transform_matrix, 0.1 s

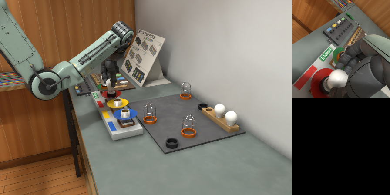R 437 327 134, 0 0 -100, -32 95 0, 40, tips 19 27 149, 31 85 150, 8 86 150, -14 48 80. Base. Camera 419 -762 512, 15 91 -39, 98 -17 -3
matrix: -0.947 -0.321 0.001 0.437 -0.321 0.947 0.001 0.327 -0.001 0.000 -1.000 0.134; gripper: 0.040; thumb: 0.019 0.027 0.149; index: 0.031 0.085 0.150; middle: 0.008 0.086 0.150; ring: -0.014 0.048 0.080
base: 0.000 0.000 0.000

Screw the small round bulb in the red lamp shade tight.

matrix: -0.990 -0.143 0.000 0.436 -0.143 0.990 0.000 0.327 0.000 0.000 -1.000 0.132; gripper: 0.023; thumb: 0.020 0.038 0.146; index: 0.030 0.081 0.149; middle: 0.007 0.081 0.148; ring: -0.014 0.048 0.076
